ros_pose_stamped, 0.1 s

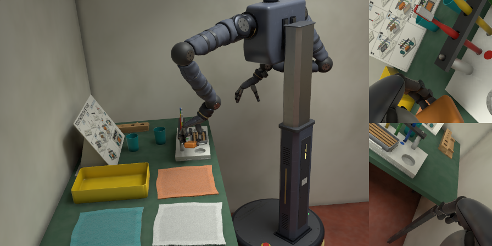R 249 -59 141, 0 0 -100, 71 70 0, 96, tips 15 -12 123, 21 106 124, 4 106 125, -13 107 122, -28 104 102. L 141 474 105, -16 26 -95, -86 -52 0, 45, tips 15 -16 124, 23 -76 125, 6 -76 125, -10 -43 56, -22 -42 51. Base. Camera -1152 1571 906, 71 -59 -38, -66 -75 -7
right_pose: {position: {x: 0.2488, y: -0.0593, z: 0.1407}, orientation: {x: 0.384, y: 0.923, z: 0.000, w: 0.000}}
right_gripper: {position: 0.0960}
right_thumb: {thumb_x: 0.0150, thumb_y: -0.0120, thumb_z: 0.1231}
right_index: {index_x: 0.0211, index_y: 0.1057, index_z: 0.1242}
right_middle: {middle_x: 0.0040, middle_y: 0.1063, middle_z: 0.1253}
right_ring: {ring_x: -0.0125, ring_y: 0.1067, ring_z: 0.1216}
right_little: {little_x: -0.0281, little_y: 0.1044, little_z: 0.1022}
left_pose: {position: {x: 0.1414, y: 0.4737, z: 0.1047}, orientation: {x: -0.860, y: 0.485, z: 0.137, w: 0.077}}
left_gripper: {position: 0.0453}
left_thumb: {thumb_x: 0.0153, thumb_y: -0.0156, thumb_z: 0.1245}
left_index: {index_x: 0.0234, index_y: -0.0760, index_z: 0.1255}
left_middle: {middle_x: 0.0062, middle_y: -0.0759, middle_z: 0.1251}
left_ring: {ring_x: -0.0100, ring_y: -0.0430, ring_z: 0.0558}
left_little: {little_x: -0.0221, little_y: -0.0415, little_z: 0.0508}
base: {forward: 0.0000, left: 0.0000, turn_left: 0.000}

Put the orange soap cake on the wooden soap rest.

right_pose: {position: {x: 0.2490, y: -0.0594, z: 0.1408}, orientation: {x: 0.384, y: 0.923, z: 0.000, w: 0.000}}
left_pose: {position: {x: 0.1342, y: 0.4371, z: 0.1036}, orientation: {x: -0.883, y: 0.443, z: 0.140, w: 0.070}}
left_gripper: {position: 0.0305}
left_thumb: {thumb_x: 0.0161, thumb_y: -0.0294, thumb_z: 0.1225}
left_index: {index_x: 0.0227, index_y: -0.0685, index_z: 0.1244}
left_middle: {middle_x: 0.0061, middle_y: -0.0696, middle_z: 0.1241}
left_ring: {ring_x: -0.0101, ring_y: -0.0432, ring_z: 0.0558}
left_little: {little_x: -0.0218, little_y: -0.0415, little_z: 0.0507}
base: {forward: 0.0001, left: 0.0000, turn_left: 0.000}
